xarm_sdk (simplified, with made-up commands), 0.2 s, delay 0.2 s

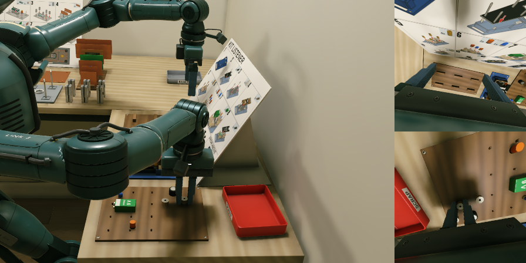R 492 -88 16, 0 0 -100, -100 1 0, 14. L 524 273 155, 0 0 -100, 0 -100 0, 110. Base. Camera 409 -849 584, 12 88 -46, 99 -9 7
right.set_servo_cartesian([491.7, -88.2, 16.0, 179.9, 0.3, -90.6])
right.set_gripper_position(109)
left.set_servo_cartesian([524.4, 273.1, 154.9, -180.0, 0.0, 0.0])
left.set_gripper_position(850)
base.move(0.0, 0.0, 0.0)

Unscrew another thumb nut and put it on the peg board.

right.set_servo_cartesian([491.8, -88.0, 15.0, 179.9, 0.3, -90.4])
right.set_gripper_position(187)
left.set_servo_cartesian([524.4, 273.0, 155.0, -180.0, 0.0, 0.0])
base.move(-0.1, 0.0, 0.0)
